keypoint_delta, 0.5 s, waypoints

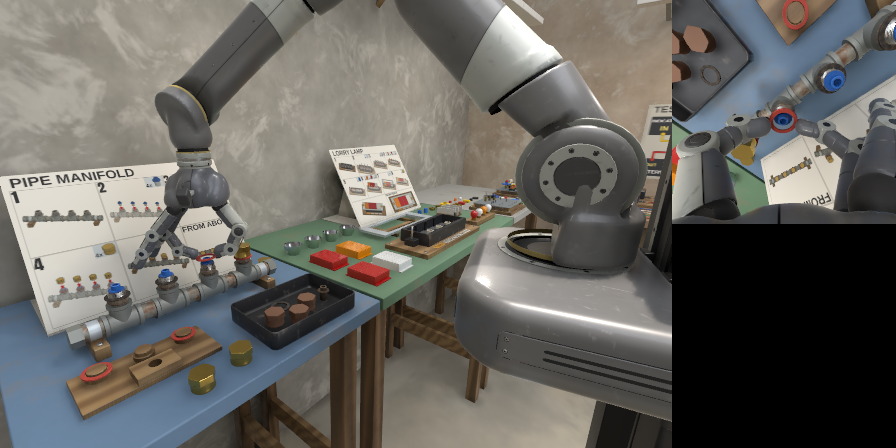R -259 246 639, 0 100 0, -100 0 -8, 29, tips 0 -28 157, 30 114 166, 0 24 160, -30 113 166. Base. Camera 1199, 0 27 96, 100 1 0

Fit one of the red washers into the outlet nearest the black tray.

R500512500496500500505500501t500501500i500500500m500498499r500501500 B500500500
